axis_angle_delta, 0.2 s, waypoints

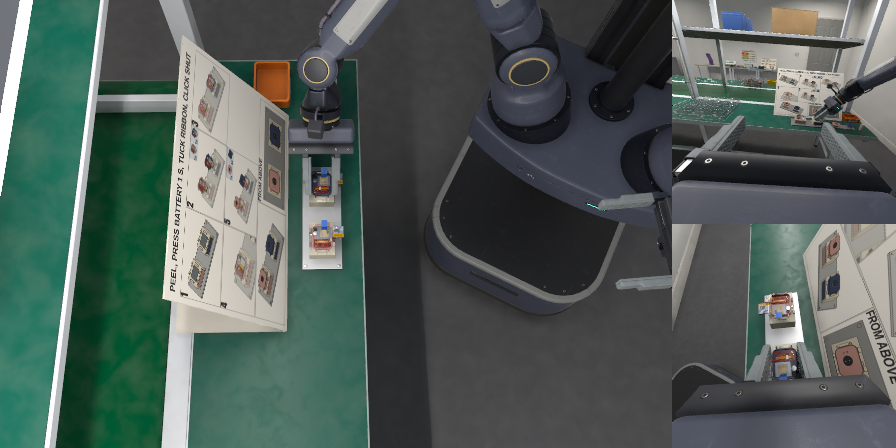R 434 -413 54, 58 31 -76, 47 -88 0, 36. L 379 44 237, 52 -85 -7, -85 -52 -2, 110. Base. Camera 827 -190 1134, -30 -15 -94, -46 89 1

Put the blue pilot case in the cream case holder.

right position: 0.0 0.0 -0.2; rotation: 0.41 0.91 0.08 0.1; gripper: 4.8
left position: 0.0 0.0 0.0; rotation: -0.58 -0.82 0.04 0.1
base: 0.0 0.0 0.0
